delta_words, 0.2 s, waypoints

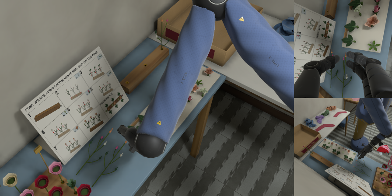R -68 1063 640, -29 79 54, 74 54 -39, 18, tips 0 -21 177, 15 19 178, -15 20 178. Base. Camera 1183, 0 78 62, 100 0 0

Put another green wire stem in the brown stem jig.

R left 11 down 6 near 33 tipaway 0 close 1i500501500m500500500 B500500500
